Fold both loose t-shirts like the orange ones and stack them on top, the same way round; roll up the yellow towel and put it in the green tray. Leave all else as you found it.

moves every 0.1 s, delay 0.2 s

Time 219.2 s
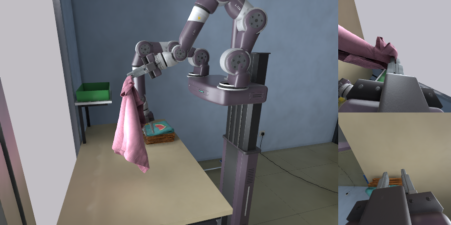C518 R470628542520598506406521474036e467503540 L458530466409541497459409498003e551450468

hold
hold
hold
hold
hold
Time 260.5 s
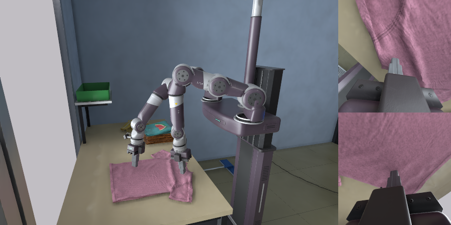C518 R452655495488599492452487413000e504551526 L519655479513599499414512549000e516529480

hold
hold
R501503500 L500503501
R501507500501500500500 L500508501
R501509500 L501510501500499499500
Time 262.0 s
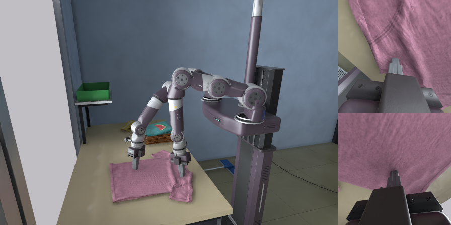C518 R453660496489599493448488416000e504556525 L518659478513599499416512553000e515533479

R506501510500511499500 L498502485502511502500
R506501510500511498500 L497502485502511502500
R506501509500511498500 L496502485501511502500
R506501509500511498500 L496502485501510501500
R507501509501511498500 L495502485501510501500
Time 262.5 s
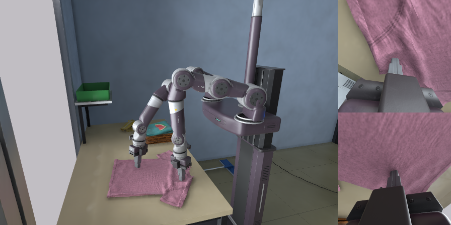C518 R456660501490599495430489429000e503553527 L517660469508600501429506570000e515533469

R508501509501511498500 L494502485501511502500
R508500508500511498500 L493502486500511502500
R508501508500511498500 L492502486500510502500
R508501508500510498500 L491502486500510502500
R508500507501509498500 L492502487500510502500
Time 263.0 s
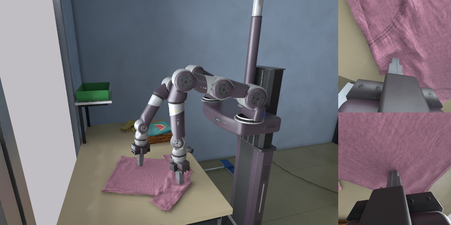C518 R459660505493600496417492445000e504550529 L513660462505600501444502583000e516533462

R506501504501506499500 L495502491500507501500
hold
hold
hold
R502500501500501500500 L499502498
R504500502500503499500 L497502494499503499500
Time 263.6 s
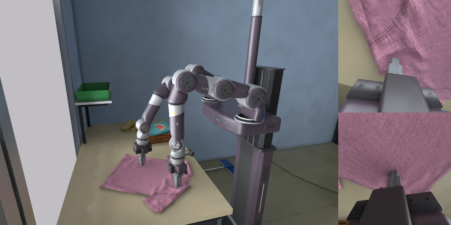C518 R461660506494600498412493453000e504549529 L511660458503600500453501588000e516533459

R506500504500506499500 L494501492500506498500
R507500504500508499500 L493501491502508497500
R508500505500509499500 L491501489503509496500
R510500505500511498500 L488501488503511496500
R511500505501512498500 L488501488502512497500
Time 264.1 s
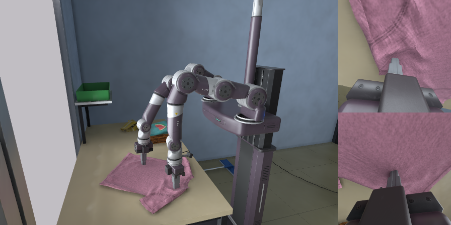C518 R463660508495600498408494461000e504548529 L508660455507600501461501592000e516534457

R511500505501512498500 L488501488502511498500
R511500504501511498500 L487502488501511499500
R511500503500511499500 L486502489500512501500
R511500503500511499500 L485502489500512502500
R511500503501512498500 L485502490501512502500
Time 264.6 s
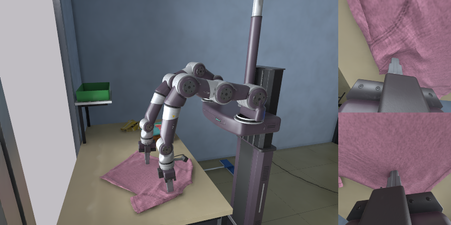C518 R468660510498600499402498482000e505546530 L501659449511599503481499598000e517537453

R511500502501512498500 L485502491501512502500
R511500501501511499500 L485502491500511502500
R511500501501511499500 L485502492500511502500
R511500500501511499500 L484502492500512502500
R512500500501511498500 L483502493500512502500
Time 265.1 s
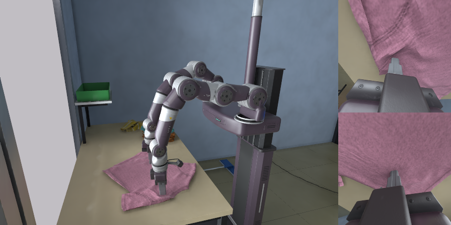C518 R474660511500600501400500504000e507544529 L493660444508600502503498600000e517539451

R511500499501512498500 L483502494500512503500
R511500499501512499500 L483502495500512503500
R511500498501511499500 L483502495500511502500
R511500498501511499500 L483502497499511502500
R510500497501511499500 L483502498499512502500
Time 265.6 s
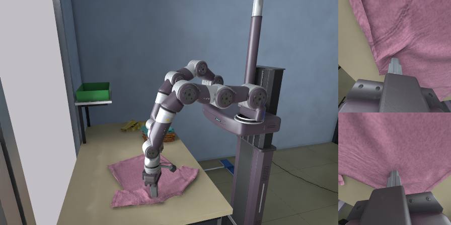C518 R480660510502600502403502525000e508543527 L483660441505600502525497597000e516543451

R510500497501511499500 L482502498499512502500
R511500497502512499500 L482502498500512502500
R510500496502512499500 L482502499500512502500
R509500495501510499500 L484502500499511502500
R506500497501506499500 L490502501
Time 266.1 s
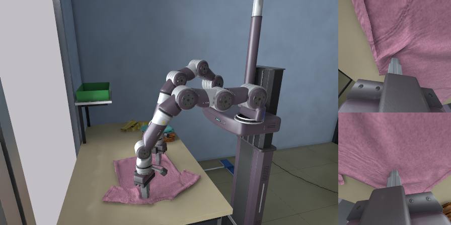C518 R485660508504600504411502546000e511542525 L473660439502600500545499589000e516549451

L496502501500502501500
hold
hold
R500491501498497501500 L503493501500504500500
R499483501497494503500 L505485502500508500500
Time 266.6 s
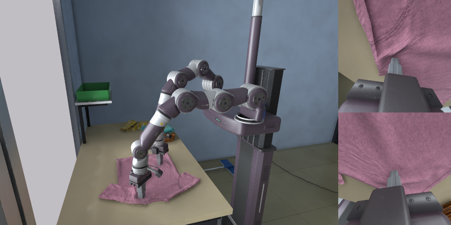C518 R487660507506600505415502553000e511542523 L470660439500600500552500585000e515552452

R499481501497493504500 L507481503499509500500
R500484502497492503510 L510483504499509500510
R500488504498489502508 L512487506500512500508
R500492507500486501500 L514491508500515500509
R501494512500485500505 L519493510500516500500
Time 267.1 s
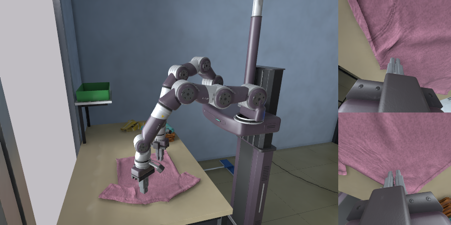C518 R486652507500600500409500542010e513534526 L473653440500600499564501577008e516543453

R502495515500486500510 L523493512500516499510
R504495517500486500500 L526494515500516499500
R504495519500485500505 L529494516500516500506
R504496520500485500500 L531495517500516500500
R505497520501486499505 L531496518500516499506
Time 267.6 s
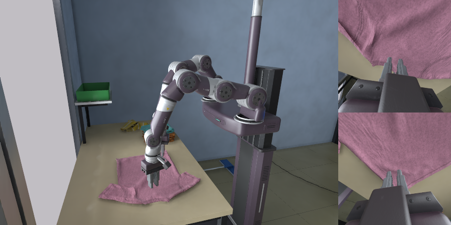C518 R487650514500600500401500516021e513530530 L484650447500600500584500554024e517533455

R505498519501485500500 L531498518500516499500
R504499517500486500500 L532499517500515499500
R504500515500490500500 L531500516500509499500
R503501514500493500500 L532502516
R504503514500495500500 L532504517501500500500
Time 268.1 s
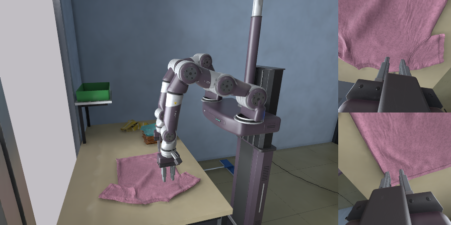C518 R489649524500600500401500489026e513527535 L501648456500600499596500528030e519524459

R504506513500495500503 L533506517501500500503
R504508512500495500500 L535508516
R504509512501495500500 L537510517
R503510512501495500500 L537511518
R504510511500496500500 L535511516
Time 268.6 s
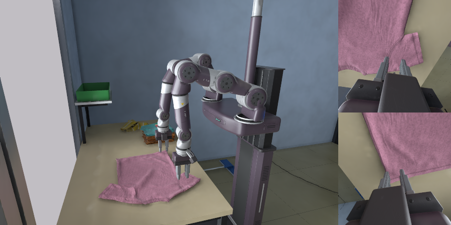C518 R491652531500600500402500478029e511528539 L519652464500600500596500527033e519524463

R503506507 L522507510500500500500
R501501502500499501500 L508502504
hold
hold
hold
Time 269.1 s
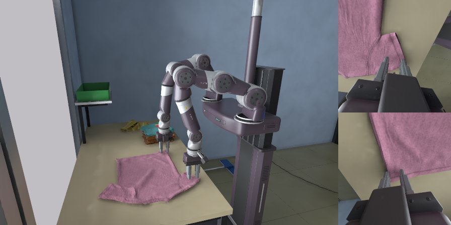C518 R492656535500600500404500474029e510531541 L530656470500600500596500527033e516530469

hold
R501504502 L501504500
R502509502 L501509500
R502512502 L502512501
R502511502500500500496 L502510501500500500496
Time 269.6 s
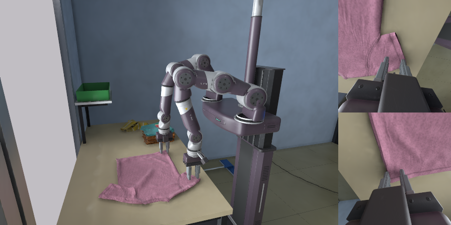C518 R492657535500600501404500473029e510531541 L530657469500600500596500527033e516531469

R501506502 L501506500
R500501501500500500495 L499504499500500500494
R499502500 L498504499
R499502499500500500495 L498504499500500501494
R499501499 L497504499
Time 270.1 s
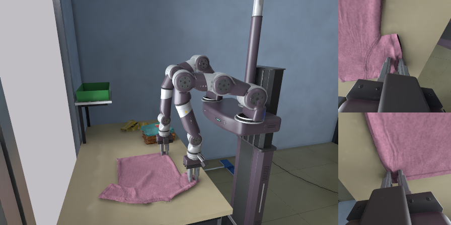C518 R492660536500600500404500473020e508535541 L531660470501600500596499527023e515535468

R499501500500500500495 L497504499499500500494
hold
R499501499500500500497 L497504499500500501496
R498501499
R498501499500500500495 L497504499500500501495
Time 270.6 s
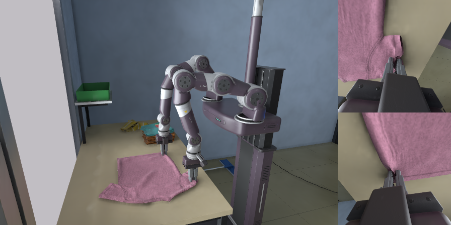C518 R492660535500600500404500473006e508535541 L530660469501600500596499527006e515535468

L497504499
R499501500 L497504499
R499502500 L497504499
hold
hold
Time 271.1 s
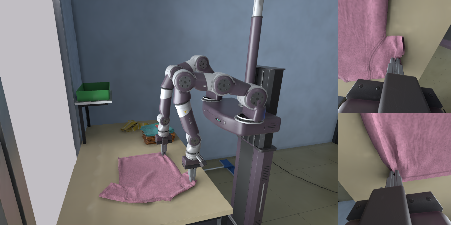C518 R491660535500600500404500473003e508535541 L529660469500600500596500527002e515534468

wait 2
R499497499 L497493499
R498492499 L495484498
R498491500 L494479498
R499491500 L492478498
R498492499 L489480497
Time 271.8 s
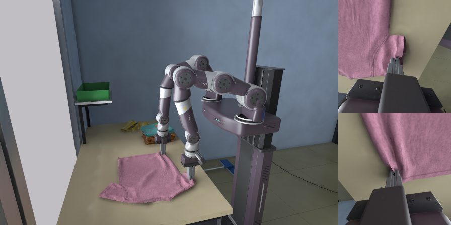C518 R490658535500600500404500473002e508533541 L526654468500600500596500527002e517528468

R496493499 L485482496
R493494498 L481484494
R492494498 L479485494
R493495498 L477487494
R493495498 L475488493
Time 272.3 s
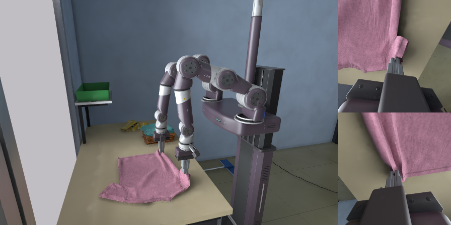C518 R487655534500600500404500473002e508531542 L519646466500600500596500527002e520520467

R492496497 L474490492
R491497497 L473493492
R491498497 L472496491
R491498498 L472497491
R491498497 L473499492
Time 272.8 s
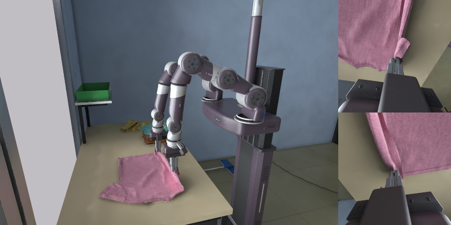C518 R482653533500600500404500473002e507531542 L504641462500600500596500527002e522516465

R492499497 L473501492
R492501498 L474504492
R491501498 L475506493
R493501498 L476507493
R494502498 L479509494
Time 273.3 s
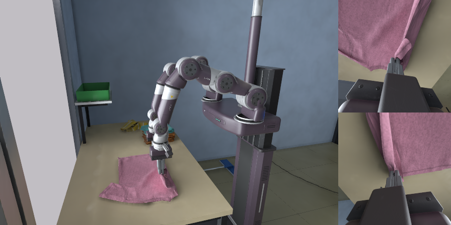C518 R477653531500600500404500473002e506532541 L489642458501600500596499527002e520521463

R494503498 L481511494
R495503499 L484512495
R496503499 L487514496
R498504499 L490515497
R499504499 L494515498
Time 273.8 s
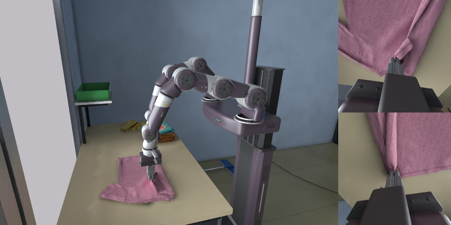C518 R473655530500600500404500473002e504535541 L478649455500600500596499527002e516534461

R499503500 L497514499
R500502500 L499509500
hold
L501499500
hold
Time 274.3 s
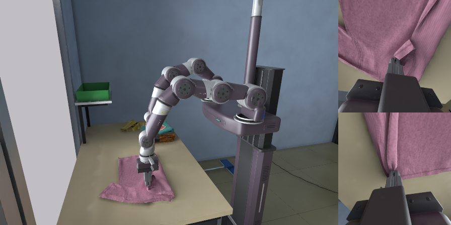C518 R473657530500600500404500473002e504537541 L475655454500600500596500527002e514540461

R501499500500500500510 L501499500500500500510
R500500500500500500507 L501500500500500500507
R500500500500500500505 L500500500500500500504
L500500500
R499499500 L499500500
R497499499 L498500499
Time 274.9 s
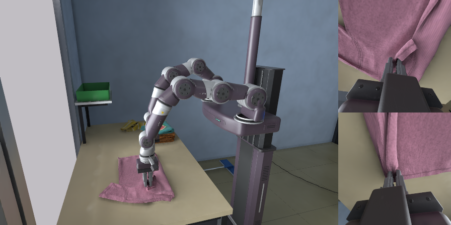C518 R473657530500600500404500473016e503537541 L475655454500600500596500527016e514540461

R495499499 L495499499
R492499498 L492499498
R490500497500500500503 L490499497500500500503
R487499496 L488499496
R487499496 L487498496
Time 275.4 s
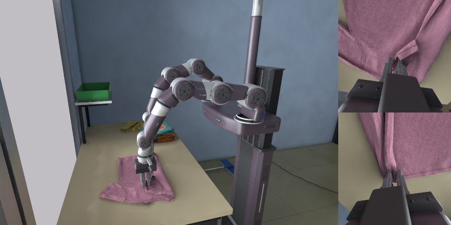C518 R469657529500600500404500473018e502539541 L472655453500600500596500527018e514543460

R487499496 L487498496
R488498497500500500504 L488498496500500500504
R489495497 L489496497
R491492497500500500504 L489492497499500501503
R491486497 L490488497
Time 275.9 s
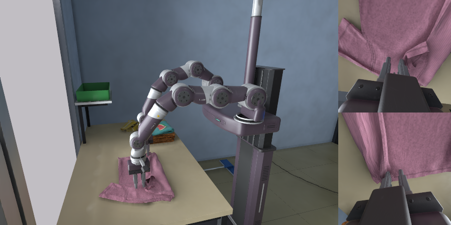C518 R462657527500600500404500473023e500542540 L465655451501600500596499527023e514548460

R491482497500500501503 L490483498500500500504
R491479497 L491479498
R493478498 L492479497
R496485499 L495486498
hold
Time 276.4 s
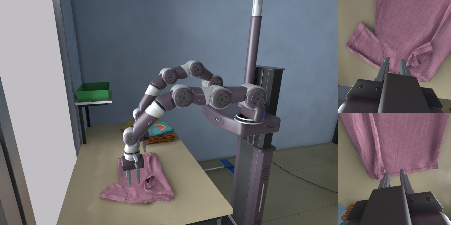C518 R456648526500600500404500473030e500537541 L459647450501600500596500527030e514548460

hold
hold
L516500506500500501490
L531501511500500501480
L536500513500500500500
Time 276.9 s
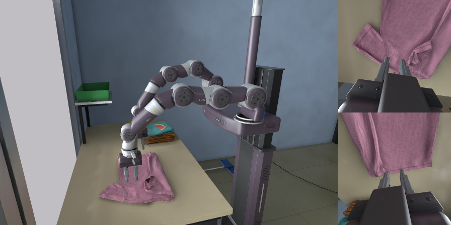C518 R456646525500600500404500473030e500536541 L460645450500600500596500527020e514544460

L534502512500500499490
L532504511
L530505510
L530508510
L530511510
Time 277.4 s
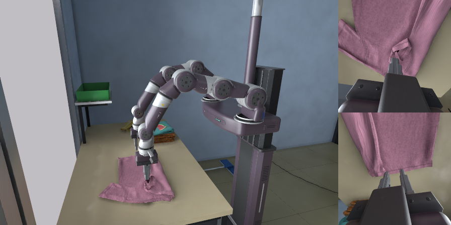C518 R456646525500600500404500473030e500536541 L476647456500600500596500527000e516533462

L526513509
L519513507
L510513503
L502512500
L498510499
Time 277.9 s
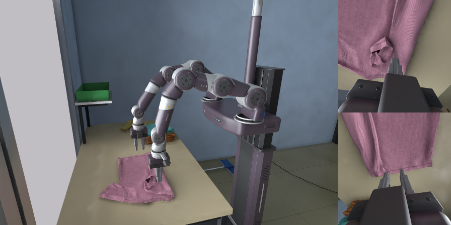C518 R456646525500600500404500473030e500536541 L489654460500600500596500527000e516533464

L497507498
L493503497
L489501496
L484500494
L481500493
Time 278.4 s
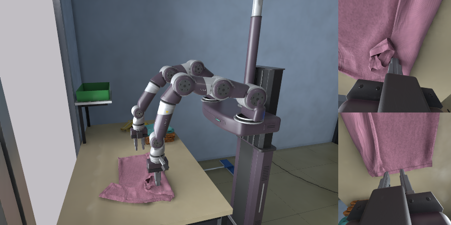C518 R456646525500600500404500473030e500536541 L486658459501600500596499527000e515537463

L479499493
L480499493
L481499493
L482499494
L482499494
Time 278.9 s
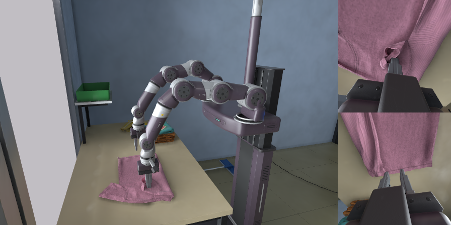C518 R456646525500600500404500473030e500536541 L475658455501600500596499527000e514543461

L484500494
L485500494
L487498495500500501515
L490494496499500503500
L492488497499500505530
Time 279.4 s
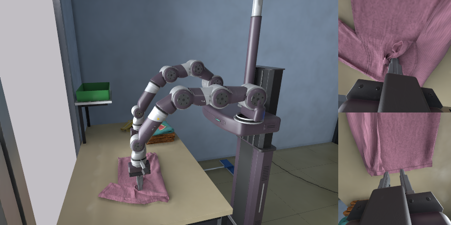C518 R456646525500600500404500473030e500536541 L465658452501600500596499527000e513552460

L493480497499500505500
L495476497499500504500
L498483498
L500494499500500501500
hold
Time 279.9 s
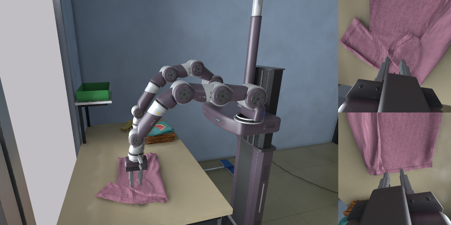C518 R456646525500600500404500473030e500536541 L461650450494600498596506527030e514545460

hold
L517500501500500499490
L532501502500500498480
L535502502501500497500
L531504501501500496490
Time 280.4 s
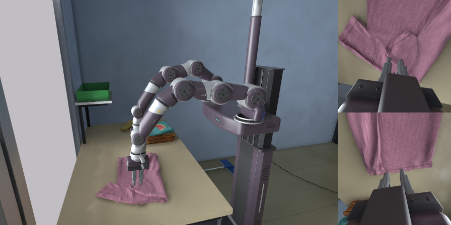C518 R456646525500600500404500473030e500536541 L466650450494600499596506527010e514542459

L525505501
L520506502500500497500
L515509502
L511512502
L509512502
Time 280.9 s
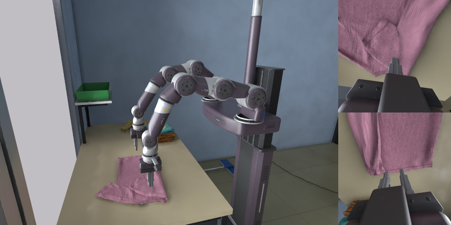C518 R456646525500600500404500473030e500536541 L480654451500600499596500527000e516537458

L509510502
L510506503
L511502504
L513499504
L514499504
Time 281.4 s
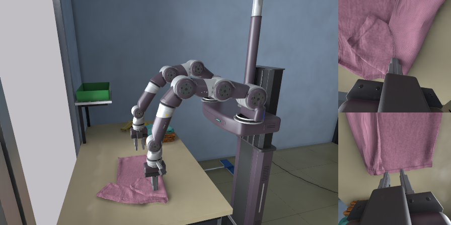C518 R456646525500600500404500473030e500536541 L484659452500600499596500527000e515539458

L514499504
L513499504
L510499503
L507499502
L503494502
